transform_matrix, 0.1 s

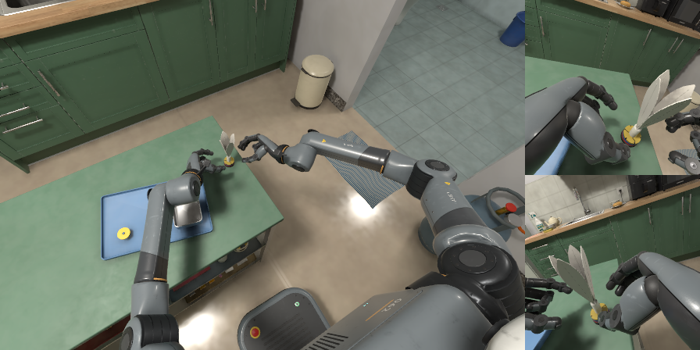R 680 -106 79, 29 76 -58, 95 -32 6, 36, tips 17 20 123, 26 73 125, 6 73 124, -13 40 66. L 697 0 73, 9 -76 -64, -97 -23 13, 38, tips 17 -9 123, 27 -83 125, 6 -44 75, -13 -40 67. Base. Camera 230 133 834, 39 -29 -87, -50 -87 6
right matrix: 0.138 0.946 0.294 0.680 0.565 -0.319 0.761 -0.106 0.814 0.061 -0.578 0.079; gripper: 0.036; thumb: 0.017 0.020 0.123; index: 0.026 0.073 0.125; middle: 0.006 0.073 0.124; ring: -0.013 0.040 0.066
left matrix: 0.244 -0.965 0.094 0.697 -0.609 -0.228 -0.759 0.000 0.754 0.128 -0.644 0.073; gripper: 0.038; thumb: 0.017 -0.009 0.123; index: 0.027 -0.083 0.125; middle: 0.006 -0.044 0.075; ring: -0.013 -0.040 0.067
base: 0.000 0.000 0.000

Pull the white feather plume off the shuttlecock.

right matrix: 0.139 0.945 0.295 0.680 0.565 -0.320 0.761 -0.106 0.814 0.061 -0.578 0.079; gripper: 0.038; index: 0.026 0.074 0.125; middle: 0.006 0.074 0.124; ring: -0.013 0.040 0.067
left matrix: 0.244 -0.965 0.094 0.698 -0.609 -0.228 -0.759 0.001 0.754 0.128 -0.644 0.073; gripper: 0.037
